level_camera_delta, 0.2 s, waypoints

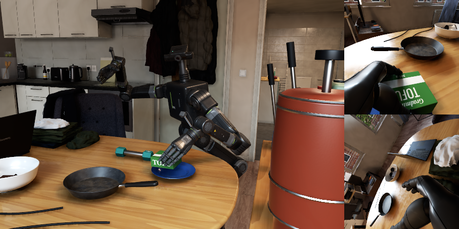R -373 115 1675, 38 20 -90, -88 38 -28, 96, tips 15 -12 123, 21 106 124, 4 106 125, -13 107 122, -28 104 102. L -18 448 1196, -58 79 19, 40 7 91, 88, tips 16 5 125, 21 -99 126, 4 -97 126, -13 -96 122, -28 -103 103. Camera 1306, 0 21 98, 100 -1 0

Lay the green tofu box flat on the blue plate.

R500500500 L527504496500498500485t500468502i499521503m500505500r501506501l504503502
